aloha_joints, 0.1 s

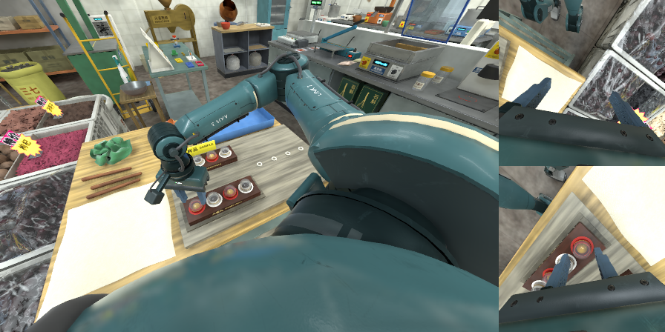R joints 93 41 -105 119 -93 77 -50, 377 -137 93, -1 0 -100, 80 60 0, 47. L joints -25 128 35 128 120 -73 53, 336 246 245, 0 0 -100, 0 100 0, 110. Torso joints 382. Base. Head -47 47. Camera 83 -58 509, 46 -50 -73, -73 -68 0
[-0.432, 2.232, 0.609, 2.237, 2.095, -1.274, 0.926, 1.00, 1.631, 0.723, -1.833, 2.070, -1.630, 1.351, -0.865, 0.42, 0.382, 0.000, 0.000, 0.000, -0.822, 0.821]

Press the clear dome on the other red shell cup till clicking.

[-0.432, 2.232, 0.609, 2.237, 2.095, -1.274, 0.926, 1.00, 1.631, 0.722, -1.833, 2.069, -1.628, 1.353, -0.866, 0.42, 0.382, 0.000, 0.000, 0.000, -0.821, 0.821]
